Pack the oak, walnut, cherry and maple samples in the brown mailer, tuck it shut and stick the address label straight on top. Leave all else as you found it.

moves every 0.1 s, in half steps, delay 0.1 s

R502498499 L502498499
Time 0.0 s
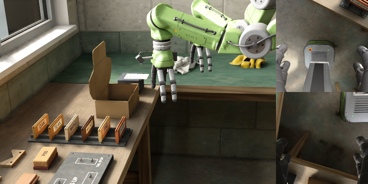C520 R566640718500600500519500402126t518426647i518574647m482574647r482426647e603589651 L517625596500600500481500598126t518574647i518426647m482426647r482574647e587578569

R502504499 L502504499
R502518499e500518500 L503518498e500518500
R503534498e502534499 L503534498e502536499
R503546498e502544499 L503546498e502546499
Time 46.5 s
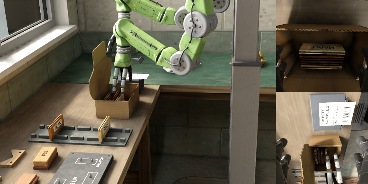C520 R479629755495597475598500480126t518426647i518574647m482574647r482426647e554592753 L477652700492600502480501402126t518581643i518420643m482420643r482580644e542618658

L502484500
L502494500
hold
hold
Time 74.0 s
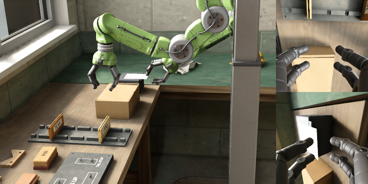C520 R511664754420557516556582489030t518477646i518523647m482523647r482477646e624596775 L460641664490599502402490519050t518533646i518467647m482467647r482532646e538604654

R475498507t500504500i500495500m500495500r500505500
R469496509500502500500m500495500
R473496507t500504500i500495500m500495500r500505500
R484498504t500504500i500495500m500495500r500505500
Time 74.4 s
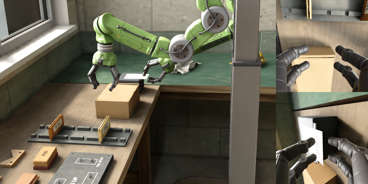C520 R506664756420557517556582488022t518481646i518519647m482519647r482481646e626599763 L460641664490599502402489519050t518533646i518467647m482467647r482532646e538604654

R494498501t500504500i500495500m500495500r500505500
Rt500504501i500495500m500495500r500505500
Rt500504501i500495500m500495500r500505500
R502500500t500504500i500495500m500495500r500505500
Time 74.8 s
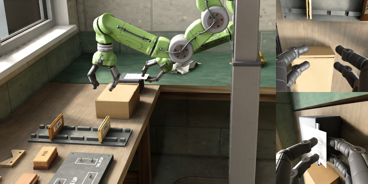C520 R504664756420557517556582488012t518486647i518513647m482513647r482487647e625600760 L460641664490599502402490519050t518533646i518467647m482467647r482532646e538604654

R502498500t500506500i500495500m500494500r500505500
R498484500t500506500i500495500m500494500r500505500
R494468501t500505500i500495500m500495500r500505500
R490458501t500502498i500496498m500496498r500504498
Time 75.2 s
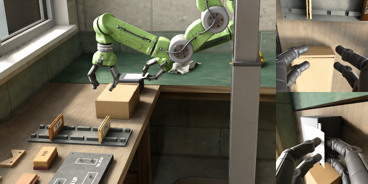C520 R504661756420558516556582488000t518492647i518508647m482508647r482492647e625599759 L460641664490599502402489519050t518533646i518467647m482467647r482532646e538604654

R488454501t500506496i500490494m500489494r500511494
R486452503t500511494i500484491m500483490r500517490
R484448502t500512494i500483491m500482490r500518490e497504490
R479440494i500484492e489510507
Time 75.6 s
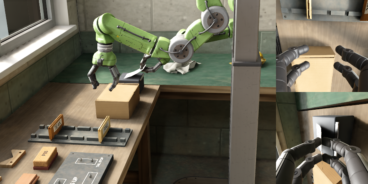C520 R501651757420558517556582488000t518494645i518505645m482505646r482494646e626598757 L460641664490599502402490519050t518533646i518467647m482467647r482532646e538604654

R474438485500500502500r500517491e477514529
R467440459e451522566
R465448433502500502500e419532585
R463466413500500504500e393542570
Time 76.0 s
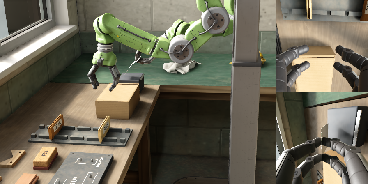C520 R495639750419557517556582489000t518494645i518505645m482505646r482494645e621601763 L460641664490599502402489519050t518533646i518467647m482467647r482532646e538604654

R464490403500502504500e385544534
R465502397500502504500
R467506395500500504500
R467510395502500504500
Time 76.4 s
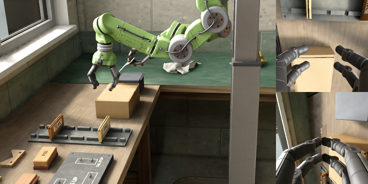C520 R487636730418554518553584488000t518494645i518505645m482505646r482494645e597610772 L459641664490599502402490519050t518533646i518467647m482467647r482532646e538604654

R467508397500500504500
R470506403500498504500
R473506412500498504500
R479506432
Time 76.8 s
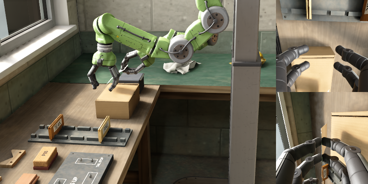C520 R480638708416551518550586490000t518494645i518505645m482505646r482494645e579617760 L459641664490599502402490519050t518533646i518467647m482467647r482532646e538604654

R485504453
R494502479 L502498502
R501498494
hold
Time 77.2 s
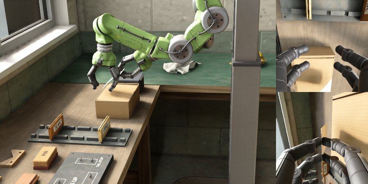C520 R477639699416550518549586490000t518494645i518505645m482505646r482494645e573618751 L459641664490599502402490519050t518533646i518467647m482467647r482532646e538604654

R502498502500500502500
R502500502
hold
R502502500
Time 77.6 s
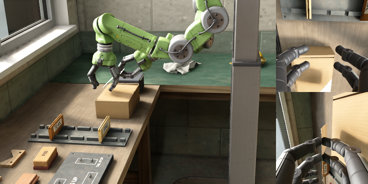C520 R477639699415550518549587490000t518494645i518505645m482505646r482494645e573618751 L459641664490599502402490519050t518533646i518467647m482467647r482532646e538604654

R502514500
R502528502
R506534501
R512534499502502500500
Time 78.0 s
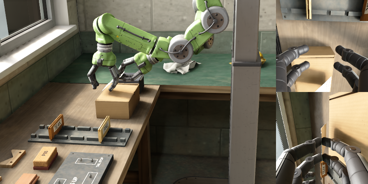C520 R477643699415550518549587490000t518494645i518505645m482505646r482494645e573618751 L459641664490599502402490519050t518533646i518467647m482467647r482532646e538604654

R518530496500502498500
R520526496500500496500
R518524498497500488500
R514524499496500480500
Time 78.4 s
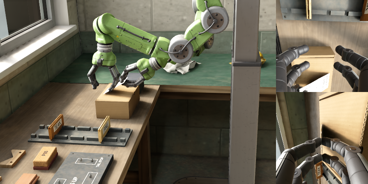C520 R480650698417552519551586490000t518494645i518505645m482505646r482494645e573618752 L459641664490599502402490519050t518533646i518467647m482467647r482532646e538604654

R506518499493500475500
R500512502493500469500
R498510502492500467500
R496506500492500467500
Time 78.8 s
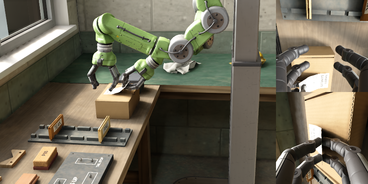C520 R481654698429568516567573486000t518494645i518505645m482505646r482494645e572618750 L459641664490599502402490519050t518533646i518467647m482467647r482532646e538604654

R496504500493500473500
R496502500496500480500
R498506500499500488500
R502508500499500494500
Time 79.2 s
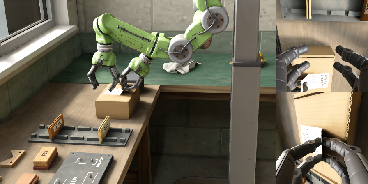C520 R480656698443581513579559483000t518494645i518505645m482505646r482494645e569617746 L459641664490599502402490519050t518533646i518467647m482467647r482532646e538604654

R502506502
hold
hold
hold
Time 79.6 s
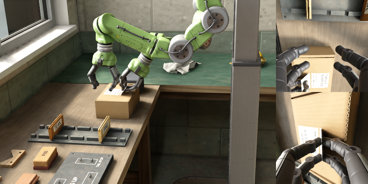C520 R481657698444582513580558483000t518494645i518505645m482505646r482494645e568617746 L459641664490599502402490519050t518533646i518467647m482467647r482532646e538604654

R500498502497500494500t500505498i500492497m500491496r500509496
R498496502496500484500t500499500i500499500m500499500r500501500
R496496502495500476500i500501500m500501500r500499500
R496498502493500469500t500499500i500501500m500502500r500499500
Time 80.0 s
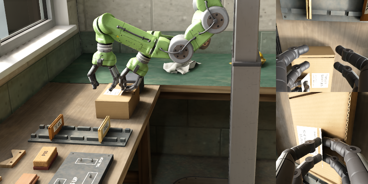C520 R480657698450586512584551482000t518493646i518506646m482506646r482493646e567616744 L459641664490599502402490519050t518533646i518467647m482467647r482532646e538604654

R494500503490500463500t500498500i500502500m500502500r500498500
R490500503490500461500t500497500i500502500m500503500r500497500
R490502503492500461500t500490500i500510500m500512501r500490500
R490504503492500463500t500486501i500515501m500520501r500485501
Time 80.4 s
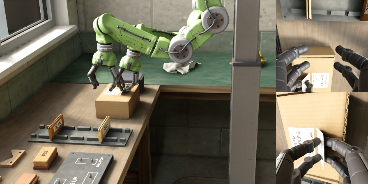C520 R480657699475597505594526479003t518490646i518509646m482508645r482490646e558613739 L459641664490599502402489519050t518533646i518467647m482467647r482532646e538604654

R490506505492500463500m500521501
R492506503492500463500i500508500m500516499
R496506502492500463500t500498500m500511500r500497500
R496504502493500469500
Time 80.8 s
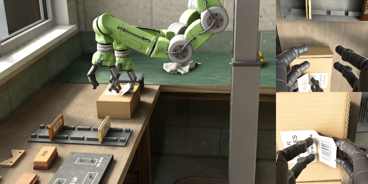C520 R478659699503600499598497479030t518477647i518523647m482528646r482477647e546608735 L459641664490599502402490519050t518533646i518467647m482467647r482532646e538604654

R498506502496500480500t500499500m500504501
R500508502m500502500
Rt500499501i500499500m500503500r500500501
Rt500503500i500493498m500493499r500505499
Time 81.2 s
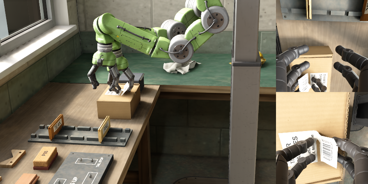C520 R477659699515599497597485479030t518479646i518524646m482532646r482479646e538604733 L460641664490599502402489519050t518533646i518467647m482467647r482532646e538604654

Rt500507498i500487496m500486497r500511496
Rt500508497i500484495m500484496r500513495
Rt500504498i500488497m500491498r500508497
R504502502t500496501i500499500m500501501r500497501
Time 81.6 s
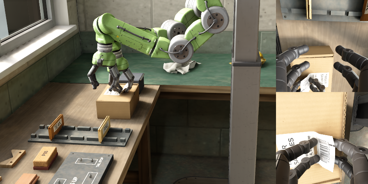C520 R478659699515599497597484479013t518486643i518515643m482519643r482490642e538604733 L459641664490599502402490519050t518533646i518467647m482467647r482532646e538604654

R506500499t500484503i500515503m500513503r500482504
R510498499t500477503i500524503m500519503r500473504
R512498499t500476504i500526503m500516502r500476503e506510501 Le500498500
R514502501t500478503i500525502r500478502
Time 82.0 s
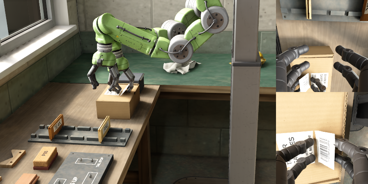C520 R478659699515599497597485479031t518475644i518522645m482532646r482476645e538604734 L459641664490599502402490519050t518533646i518467647m482467647r482532646e538604654

R512504501t500481502i500514500r500481501
R508508501t500483501i500502500r500484501
R506508501t500486501i500497500
R506508501r500490501
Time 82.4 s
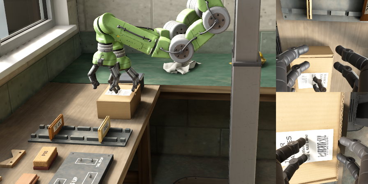C520 R480658698514599497597486479064t518461646i518541646m482538647r482461646e540606734 L460641664490599502402489519050t518533646i518467647m482467647r482532646e538604654

Rt500500501i500496500m500495500r500502501
R504510502t500510499i500489498m500487498r500514499
Rt500518498i500479496m500478495r500525496
Rt500518497i500480495m500481495r500524495
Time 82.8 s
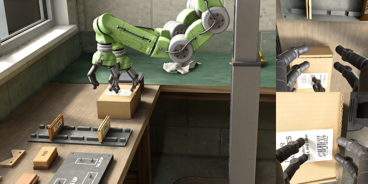C520 R480658698514599497597486479053t518464646i518532646m482529646r482467646e540606734 L459641664490599502402490519050t518533646i518467647m482467647r482532646e538604654

Rt500494502i500510502m500512502r500490502
Rt500485503
Rt500481503m500518503
Rt500483501r500488501
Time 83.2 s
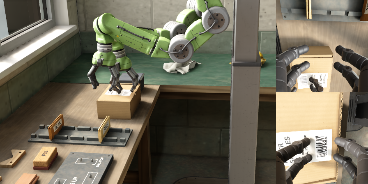C520 R481658698514599497597485479049t518469646i518534647m482534646r482470646e540606734 L460641664490599502402489519050t518533646i518467647m482467647r482532646e538604654

Rt500485501r500490501
R498506504t500487501r500491501
R498492504r500491500
R498482504500500500500t500491501r500492500
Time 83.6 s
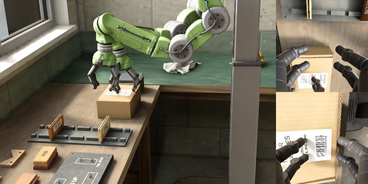C520 R481658698514599497597485479063t518459646i518538647m482538646r482462647e540606734 L460641664490599502402489519050t518533646i518467647m482467647r482532646e538604654

R490482503501500508500t500500501r500499500
R482488504503498514500t500507500r500503500
R474498505504498520500t500509499r500504500
R470504505504500522500r500503500
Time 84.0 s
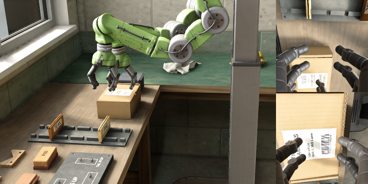C520 R477655699508600499598492480065t518457647i518538647m482538646r482459646e541605734 L459641664490599502402490519050t518533646i518467647m482467647r482532646e538604654

R479516506504500516500r500502500
R488522503501500510500t500501500
R496524502
R502522502
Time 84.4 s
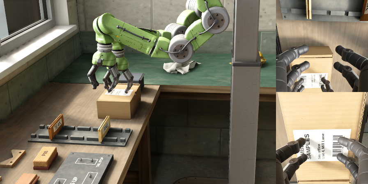C520 R473659700498600501598502480060t518462646i518538647m482538646r482461646e542608734 L459641664490599502402490519050t518533646i518467647m482467647r482532646e538604654

R504518502i500499500
hold
Rr500500501
Ri500498501
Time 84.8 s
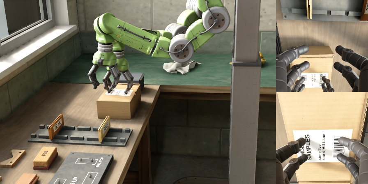C520 R472659700497600500598503480061t518462646i518539646m482538646r482462646e542609734 L460641664490599502402489519050t518533646i518467647m482467647r482532646e538604654

R504512502t500497500i500501501m500503501r500496501 Lt500503500i500497500m500497500r500503500
R506496501t500490500i500508501m500510501r500489501 Lt500509500i500492500m500491500r500509500
R506472503t500486500i500515500m500518500r500481500 Lt500514500i500487500m500486500r500514500
R505442510t500484500i500519499m500519499r500476499 Lt500516500i500483500m500483500r500517500
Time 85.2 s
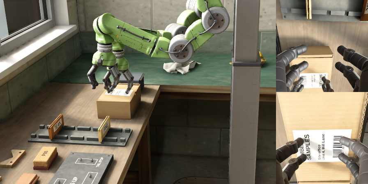C520 R473658700498600501598502480072t518456647i518544647m482544647r482456647e542609734 L459641664490599502402490519060t518539647i518462647m482462647r482538646e538604654

R508426521500500502500i500512499m500511499r500487499 Lt500517500i500482500m500482500r500518500
R515438549502500504500r500496500 Li500487500
R520456574503500506500i500501500r500502500
R522468592503500508500
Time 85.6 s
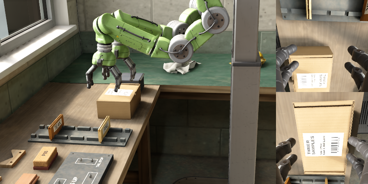C520 R474645707495600501598505480099t518443647i518558646m482558646r482440646e544606736 L459641664490599502402490519098t519557647i518443647m482443647r482557647e538604654

R523474600503500508500
R523478600503500508500
R522480590503500508500
R517484569e530496519
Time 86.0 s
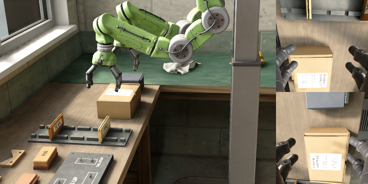C520 R479640728488599502597512480100t518442646i518558646m482558646r482442646e553607744 L459641664490599502402490519100t519558647i518442647m482442647r482558647e538604654

R513488547502500504500e519492512
R507494523e509496505
R503500508e500500502
Re496500500
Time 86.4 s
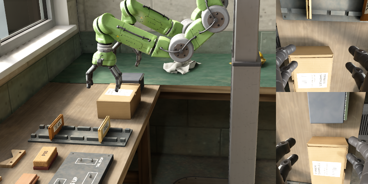C520 R480638737486599503597514480100t518442646i518558646m482558646r482442646e559607747 L459641664490599502402490519100t519558647i518442647m482442647r482558647e539603654

hold
hold
hold
L504498500
hold
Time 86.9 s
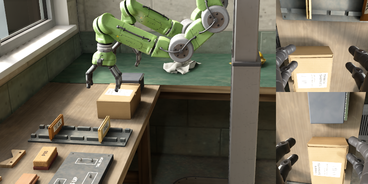C520 R480638737486599503597514480100t518442646i518558646m482558646r482442646e558607747 L459641664490599502402490519100t519558647i518442647m482442647r482558647e539603654

hold
hold
hold
hold
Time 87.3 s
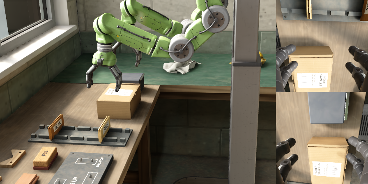C520 R480638737486599503597514480100t518442646i518558646m482558646r482442646e558607747 L460641664490599502402490519100t519558647i518442647m482442647r482558647e539603654

hold
hold
hold
hold
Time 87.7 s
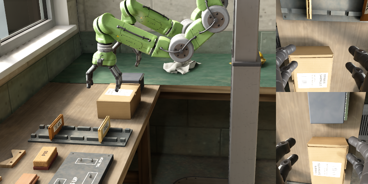C520 R480638737486599503597514480100t518442646i518558646m482558646r482442646e558607747 L460641664490599502402490519100t519558647i518442647m482442647r482558647e539603654

done
